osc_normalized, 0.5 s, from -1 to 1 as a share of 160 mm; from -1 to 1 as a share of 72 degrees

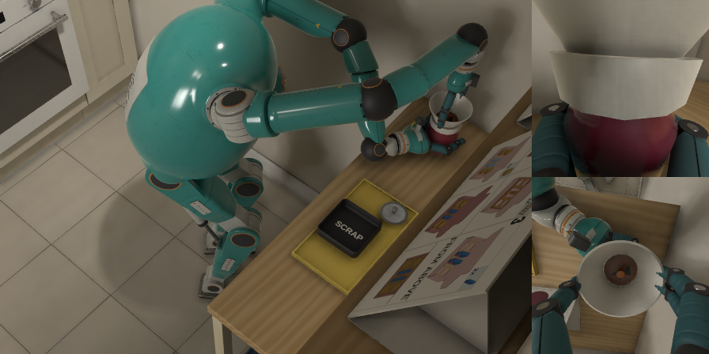R 612 -92 143, 0 -1 -100, 47 88 -1, 98, tips 0 -60 146, 12 55 147, -12 55 147. L 646 -81 39, 94 34 -5, 34 -94 -1, 51, tips 0 39 144, 12 -29 145, -12 -30 145. Base. Camera 153 -1380 1516, 0 61 -80, 100 3 2

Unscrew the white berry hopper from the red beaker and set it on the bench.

[-0.006, 0.002, 0.006, -0.001, 0.006, 0.476, -0.31, 0.000, -0.010, 0.001, 0.000, 0.000, 0.000, 0.000, 0.000, 0.000, 0.000, 0.000, 0.000, 0.000, 0.000, 0.000, 0.43, 0.000, 0.000, 0.000, 0.000, 0.000, 0.000, 0.000, 0.000, 0.000, 0.000, 0.000, 0.000]
